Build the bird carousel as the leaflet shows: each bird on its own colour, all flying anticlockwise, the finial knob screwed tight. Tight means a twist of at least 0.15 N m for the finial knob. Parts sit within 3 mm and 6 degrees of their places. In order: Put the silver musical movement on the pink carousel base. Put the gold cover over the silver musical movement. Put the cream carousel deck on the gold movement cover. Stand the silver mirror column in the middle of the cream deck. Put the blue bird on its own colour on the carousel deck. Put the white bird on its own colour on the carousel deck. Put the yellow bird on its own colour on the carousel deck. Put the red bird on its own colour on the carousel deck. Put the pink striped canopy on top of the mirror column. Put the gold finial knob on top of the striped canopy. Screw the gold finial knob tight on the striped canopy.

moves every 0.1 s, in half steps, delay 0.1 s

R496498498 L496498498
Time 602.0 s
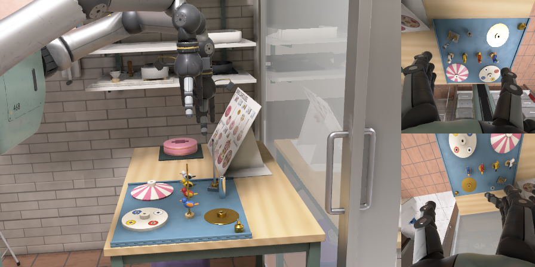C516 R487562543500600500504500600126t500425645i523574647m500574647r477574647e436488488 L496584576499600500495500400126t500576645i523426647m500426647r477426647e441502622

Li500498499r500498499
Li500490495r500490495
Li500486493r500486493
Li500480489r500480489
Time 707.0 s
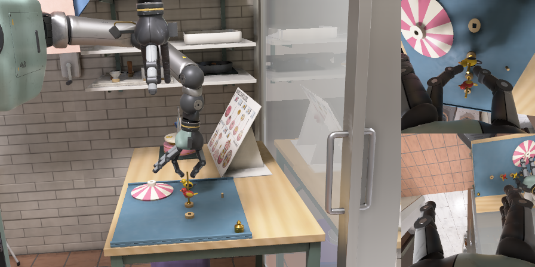C516 R469538499500600500499500600126t500425645i523574647m500574647r477574647e424451440 L480626580488599500599512503015t500517645i523398629m500485647r477397629e447516629

Lt500495500m500505500
Lt500495500m500505500
Lt500495500m500505500
Lt500495500m500505500
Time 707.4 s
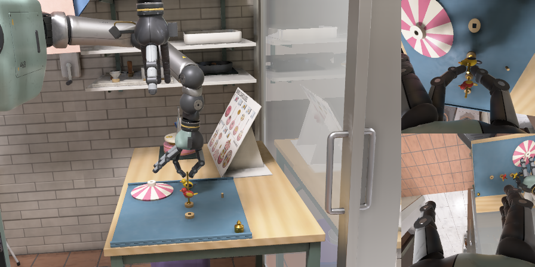C516 R469538499500600500499500600126t500425645i523574647m500574647r477574647e424451440 L480625580488599500599512503004t500512645i523398629m500490647r477397629e447516629

Lt500499499m500502499
Lt500497498i500502502m500507496r500502502
Lt500494497i500506505m500512494r500506505
Lm500510495
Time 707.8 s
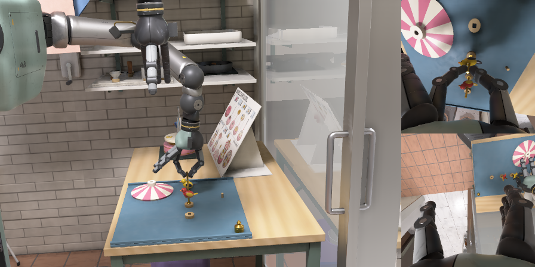C516 R469538499500600500499500600126t500425645i523574647m500574647r477574647e424451440 L480625580488599500599512503001t500511645i523399631m500492646r477399631e447516629

Lt500493497i500506505r500506505
Li500506505m500509496r500506505
Li500506505r500506505
L497492499i500507505r500507505
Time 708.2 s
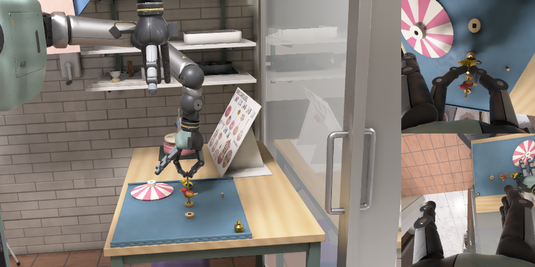C516 R469538499500600500499500600126t500425645i523574647m500574647r477574647e424451440 L480626580488599500599512503001t500511644i523406637m500492646r477406636e447516629

L497480499
L498468501500498500500
L498460504i500502501r500504502
L494458516500494500500
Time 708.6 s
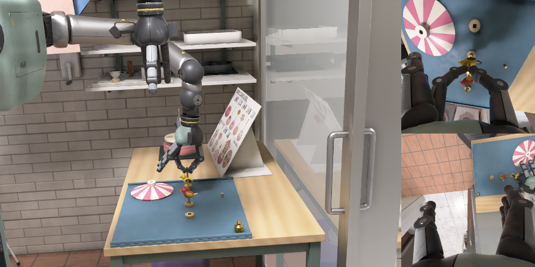C516 R469538499500600500499500600126t500425645i523574647m500574647r477574647e424451440 L480620580488599500599512504001t500511644i523412640m500492646r477412640e447513630

L492460534500486500500i500503501r500504502
L486468561500478500500i500504502r500505502
L481474586500468500500i500505502r500505502
L479478604498462501500i500505503r500505502
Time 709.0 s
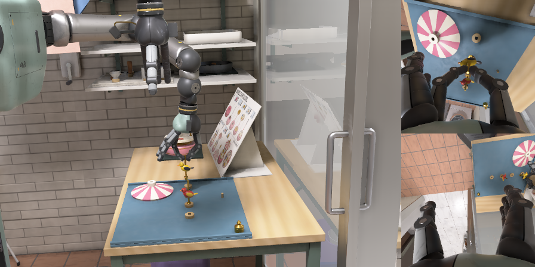C516 R469538499500600500499500600126t500425645i523574647m500574647r477574647e424451440 L478613592488599498597512520001t500511644i523416642m500492646r477418643e440509643

L474482617498456501500i500505502r500504502
L473486623500454500500i500505502e433490580
L474486622500454500500
L474486622500454500500
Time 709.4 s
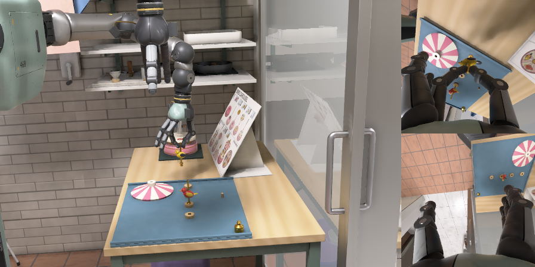C516 R469537500500600500499500600126t500425645i523574647m500574647r477574647e424450440 L473609619490599493585512552001t500511644i523422645m500492646r477422645e424507661

L473488620500454500500
L474488622501454502500
L474486622501454502500
L475486619502454499500
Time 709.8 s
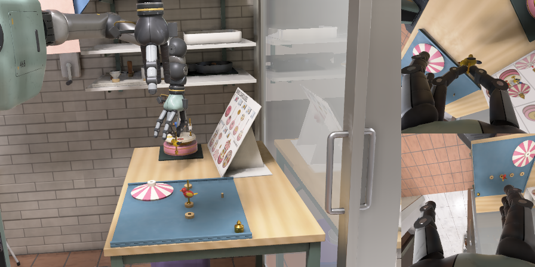C516 R469538500500600500499500600126t500425645i523574647m500574647r477574647e424450440 L468607646492599490562513578001t500511644i523422645m500492646r477422645e408508672

L473486620502454499500
L473486620500454500500
L475488619500454500500e466496514
L475488619500454500500e477494509
